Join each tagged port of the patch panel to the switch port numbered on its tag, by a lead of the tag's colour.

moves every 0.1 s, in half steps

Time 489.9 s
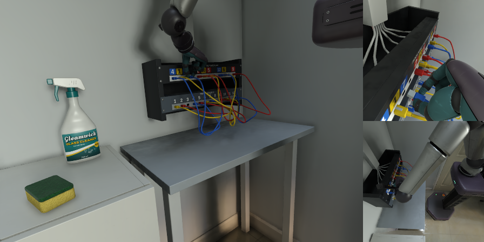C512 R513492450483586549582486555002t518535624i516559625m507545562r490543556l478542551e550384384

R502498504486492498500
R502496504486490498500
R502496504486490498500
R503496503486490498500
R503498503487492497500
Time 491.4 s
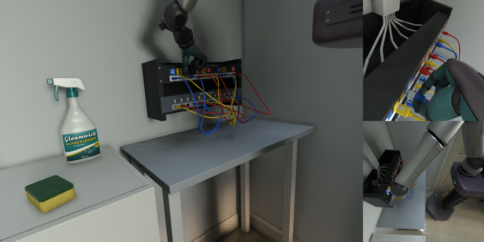C512 R512492451481592534577493563002t517534624i516558624m507545562r490543556l478542551e555382389

R502498507
R500498506
R500498506499500502500
hold
R500498503
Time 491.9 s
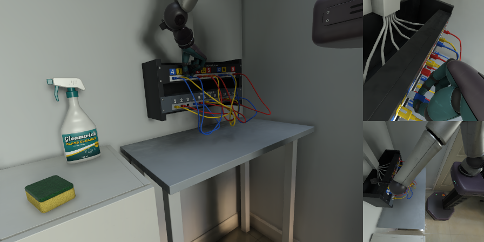C512 R512492453480593532578495562002t517534624i516558624m507545562r490543556l478542551e556382390

R502498501
hold
hold
R500500503t501511497
R498498506
R496498510
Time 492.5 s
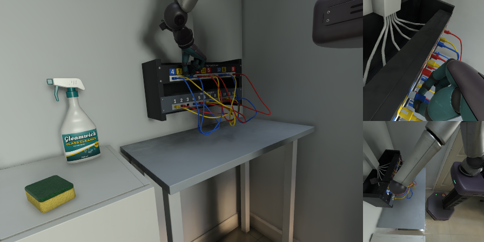C512 R512492453480593532578495562002t516535624i516558624m507545562r490543556l478542551e556382391

R495498512t502514496i502487496
Rt503516495i503484494
Rt503513496i502487495
R500500500t501504499i500495498
R503500497t500498500i499501500
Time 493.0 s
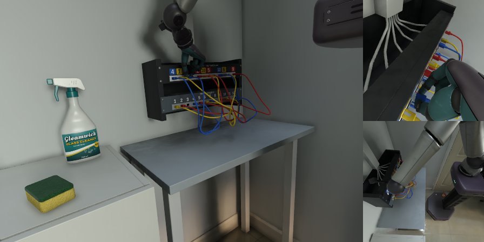C512 R511492454480593532578495562001t515536624i516559625m507545562r490543556l478542551e555383391

hold
R504500495502500501500t501499500
R505500494506504505500
R508500491511506509500
R509502489514510515500e486498477
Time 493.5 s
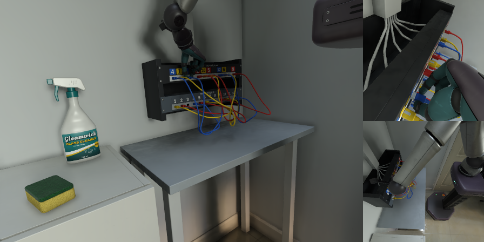C512 R511492454479591535579495561004t515533624i516561625m507545562r490543556l478542551e555382390

R509502487515512516500
R509504487518512516500i501499499
R509504487520514517500
R509504487520514517500
R509504487521514516500
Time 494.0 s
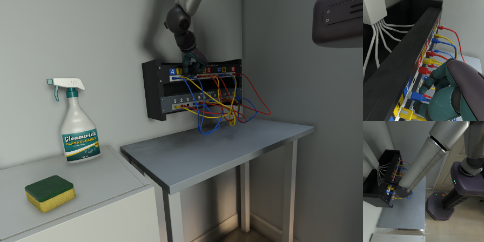C512 R512493452472583548584498554004t515533624i516561624m507545562r490543556l478542551e552383385

R509504484521512516500i500498500
R509504484521512516500
R508504488519512514500
R506502490516510512500
R505502494512506508500
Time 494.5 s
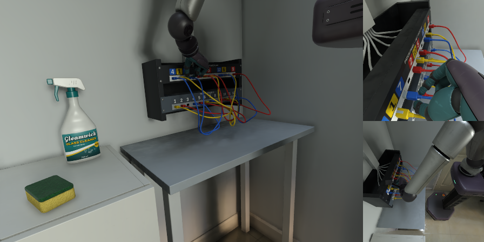C512 R513494450469573561589500546003t516534624i516559624m507545562r490543556l478542551e547385380

Ri499500500
hold
Ri500501500
hold
Rt500503500i500499501m499498512r500497510l501497509
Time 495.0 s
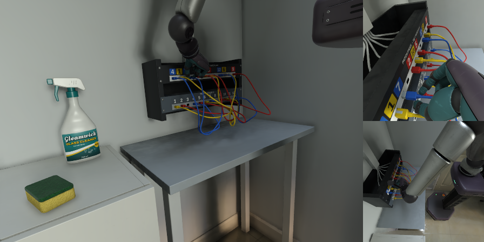C512 R513494450468571563589500545004t516534624i516560624m507545562r490543556l478542551e547385380

hold
Rt500503501
Rt499503500i500496500
Rt499504500i500495500
Rt500505500i500498500
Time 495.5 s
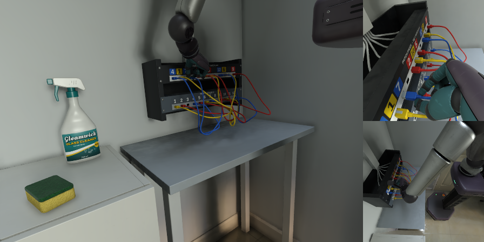C512 R513494450468571563589500545000t515537624i516558626m506543574r490540566l479539560e547385380

Ri500501500
Rt501506498i501492498
Rt502517493i504480493m500500497r500500498l500501498
Rt504526488i506470487r500500497l501500497
Rt503528486i505470485m500500497l501500497
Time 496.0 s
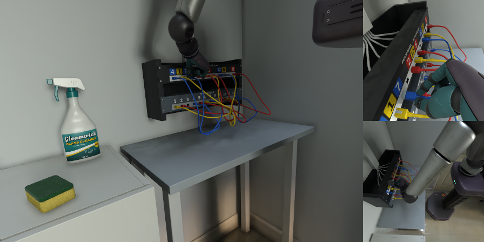C512 R513494449468571563589500545000t516540624i518556626m506543572r490540564l479539558e547385380

R498496506t503528487m500500497r500500497l501501497
R494496510t503521491i504478490m500500497r500500497l501500497
R487496515t502517493i503481492m500500497l500500498
R483496520500500500500t503520492i504479491m500500497r500500497l500500498
R479496524t504522491i504475489m500500497l500500498
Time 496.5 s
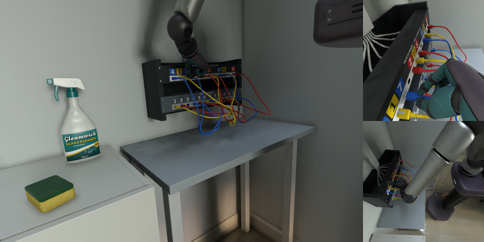C512 R513494450469571563589499545000t513541624i518556626m506543568r490540560l479539554e546386380

R475494526t504524489i503472487m500500497r500501497l500501498
R473496527t506526488i506470485m500500497l500501498
R476498527i506469485
Rm500501498r500501499l500501499
Ri506469485
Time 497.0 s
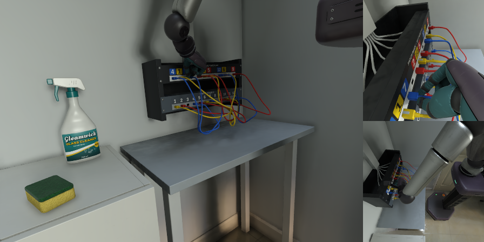C512 R511493451470572563590499544000t512542623i516557626m506544564r490541557l478541552e546387381

R487502518t505517493i504477490m500500501r500500501l500500501
R496504510t504501498i501493496m500500504r500501504l501498505
R504506501t504489501i500504499m500499509r500499505l500499504
R511506494t503487501i499506499l500499506
R511504491t503487502i499507500m500501504r500498504
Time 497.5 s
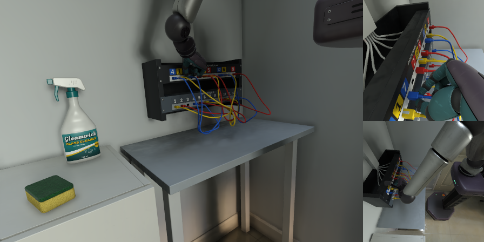C512 R511493451469571563590500544002t514535624i516560625m506543571r490541562l478540556e546386381

Rt501494501m500500502l501499503
R508498494i500502500m500500502r500500502
Ri500499500r500500502
Rt499498500
hold
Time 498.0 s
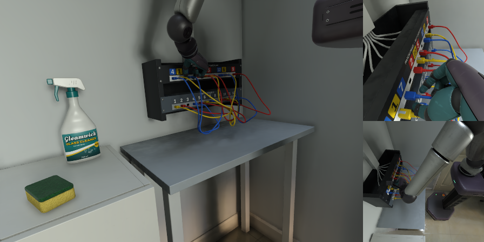C512 R512493450468571563589500545009t516530624i515564625m506544574r490540565l479539559e547386380

Rt499499500
hold
hold
R504498498t499500500
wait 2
R512480486t499500500
R521462473t499497500i500503500
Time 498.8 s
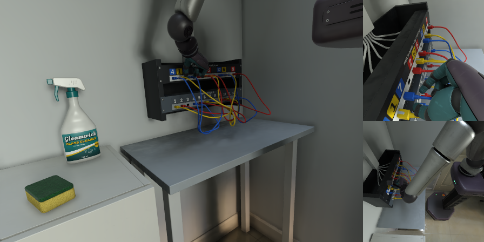C512 R513492449468571563589500545009t515529624i515563625m506544574r490540566l479539559e547385380

R538448454498498499500
R551448439498496499500t500494500i499506500
R563456428497494497500i500506500e550440456
R572468422494492498500t501495500i500506500e551442454
R577476419494492498500t501493500i500508500
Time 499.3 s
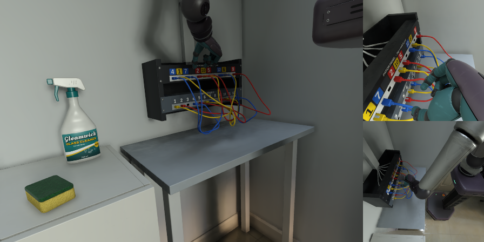C512 R524484436467573560587500548020t515523624i515571625m506544574r490540566l479539559e556373373

R581482414493490496500t500495500i499505500
R582486413493490496500t500491500i500509500
R581488414493490496500t500495500i500504500
R572490425495492496500t500492500i500508500
R559492440495492496500
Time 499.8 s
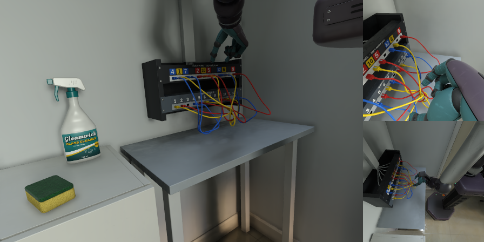C512 R539481420465576555584500554035t515512624i515582625m506544574r490540566l479539559e567364366

R539496462
Rt500498500
hold
hold
hold
R521508513502502501500t500501500i500499500
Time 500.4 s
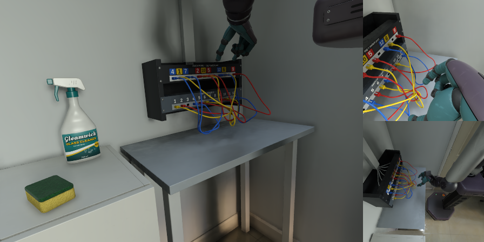C512 R542481416465577553583499556040t515509624i515584625m506544574r490540566l479539559e570362364

R543518527503504503500t501507500i501493500m500500499r500501500
R568532547505508504500t500505500i500495500m500499500
R587540558505510504500t500510500i500490500
R602546569506512505500i500496500
R607550573506512505500t500506499i500493499m500500499r500500499
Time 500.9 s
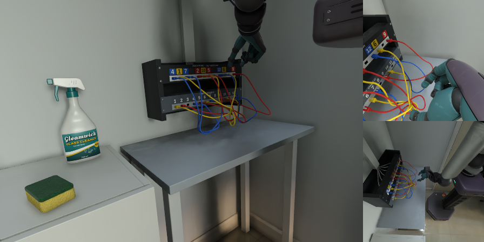C512 R554487425466574557586500552025t515519624i515575625m506543574r490540566l479539559e566366369

R608554577507512504500t500502500i500496500m500501500r500500501
R606556580506512502500t500510500i500490500
R602558584506510502500i500491501
R594560590503510503500t500506499i500494499m500500499r500500499
R580562597502508501500t501514496i502485496m500500497r500500497l500501498
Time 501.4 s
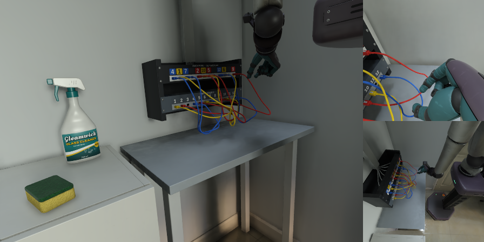C512 R574498442468571563589500545010t515529624i515565625m506544574r491540566l479539559e556378385

R566564603502508501500t500502499i500495499m500499500r499500500l500501500
R541562605500506500500t501511497i502488497m500500499r499500499l500500499
R517558605t499495502i499506502m500500502r500500502l500500502
R495548600500504500500t500503500i500497499m500501500r500500499l501500500e490558547
R482540590t499494502i498508502m500500502r500500501l500500501
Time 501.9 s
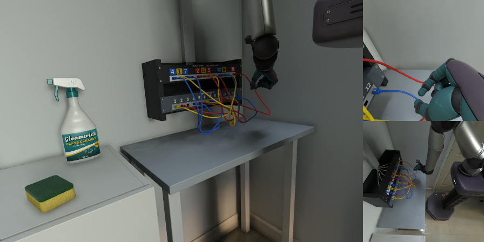C512 R581511464471571564591500541001t515535623i516558624m506544573r490540566l479539559e555392402

R477530581500500500500
R476524572i499506502
R480518565500496500500t500498501
R483514559
R486510555500496500500
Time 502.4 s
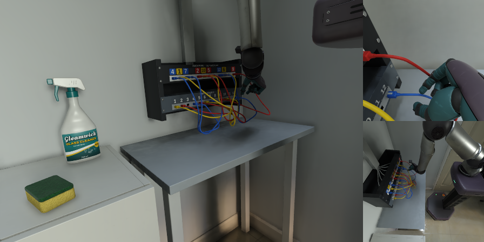C512 R577516479470571564591500542007t515531624i515563626m506544575r490540566l478539559e554399407

R489508552500496500500
R490506547500494500500
R491504543
R496502529
hold
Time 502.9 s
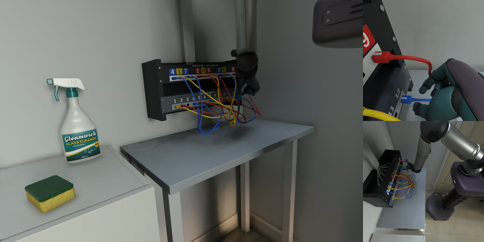C512 R574517488469571563590500544007t515531624i515563626m506544575r490540566l478539559e555402410

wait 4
R500500500
hold
hold
hold
R499510502
R497520503502498501500
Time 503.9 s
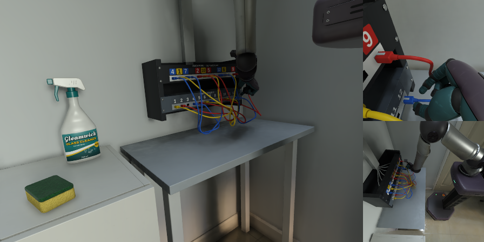C512 R574518489469571563590500545007t515531624i515563626m506544575r490540566l478539559e555403410

R496528505
R498528506
hold
R502510501
hold
